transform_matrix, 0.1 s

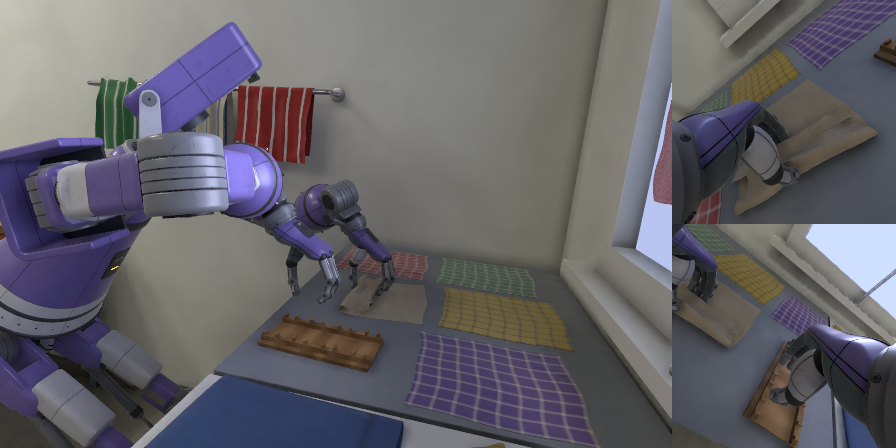R 469 -57 859, 0 0 -100, 99 -15 0, 40, tips 15 19 125, 21 74 125, 4 75 125, -12 75 122. L 573 149 803, -8 1 -100, -98 16 8, 43, tips 15 -15 124, 21 -73 125, 4 -73 125, -12 -75 121. Base. Camera 593 -818 1157, -11 97 -21, 99 12 6
right matrix: 0.152 0.988 0.003 0.469 0.988 -0.152 0.001 -0.057 0.001 0.003 -1.000 0.859; gripper: 0.040; thumb: 0.015 0.019 0.125; index: 0.021 0.074 0.125; middle: 0.004 0.075 0.125; ring: -0.012 0.075 0.122
left matrix: -0.158 -0.984 -0.080 0.573 -0.987 0.157 0.014 0.149 -0.001 0.082 -0.997 0.803; gripper: 0.043; thumb: 0.015 -0.015 0.124; index: 0.021 -0.073 0.125; middle: 0.004 -0.073 0.125; ring: -0.012 -0.075 0.121
base: 0.000 0.000 0.000

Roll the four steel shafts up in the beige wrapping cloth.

right matrix: 0.152 0.988 0.004 0.469 0.988 -0.152 0.001 -0.057 0.002 0.004 -1.000 0.859; gripper: 0.041; thumb: 0.015 0.019 0.124
left matrix: -0.157 -0.984 -0.082 0.572 -0.988 0.156 0.015 0.150 -0.002 0.084 -0.996 0.799; gripper: 0.028; thumb: 0.015 -0.022 0.123; index: 0.021 -0.070 0.125; middle: 0.004 -0.069 0.125; ring: -0.012 -0.074 0.121
